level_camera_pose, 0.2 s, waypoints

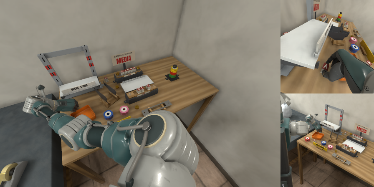R -438 616 461, -14 93 35, 93 1 37, 11, tips 15 28 124, 15 65 126, 6 44 74, -10 40 66, -22 39 59. Base. Head -72 47. Camera 1445, 0 73 69, 100 0 0
R390654365486593535593501537011t500500500i500500500m500500500r500500500l500500500 B500500500 E500500

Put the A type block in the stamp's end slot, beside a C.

R390654365486593535593501537000t501514496i502486496m500500497r500500497l501501497 E504501
